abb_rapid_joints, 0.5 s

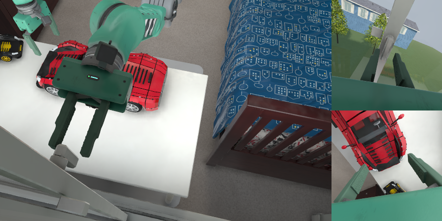R joints -22 -12 88 41 126 146 -135, 468 -31 233, 7 11 -99, 98 18 9, 104. L joints 19 41 49 41 11 -49 20, 769 502 631, 94 34 0, 34 -93 10, 34. Torso joints 327. Camera 791 664 985, -39 -21 -90, -53 85 3
T_ROB_R: MoveAbsJ [-21.7,-11.5,88.0,41.5,126.4,145.6,-135.0], vmax, fine, tool0;
T_ROB_R: g_MoveTo 104.0;
T_ROB_L: MoveAbsJ [18.7,41.3,49.4,41.5,10.9,-49.5,20.4], vmax, fine, tool0;
T_ROB_L: g_MoveTo 33.6;
Set_torso [327.3];

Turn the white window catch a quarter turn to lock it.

T_ROB_R: MoveAbsJ [-21.7,-11.4,87.9,41.5,126.4,145.5,-134.9], vmax, fine, tool0;
T_ROB_L: MoveAbsJ [18.4,18.9,64.3,59.9,14.8,-62.5,24.0], vmax, fine, tool0;
T_ROB_L: g_MoveTo 59.6;
